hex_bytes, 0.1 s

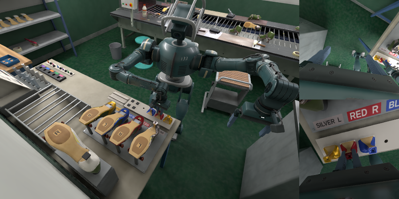R 87 755 602, 0 100 -1, -85 0 53, 18. L 400 493 316, 0 100 0, -94 0 35, 110. Base. Camera 1620, 2 72 69, 100 -3 0

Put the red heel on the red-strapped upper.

82E80D73E800800800FFF800800800800800800000800800800
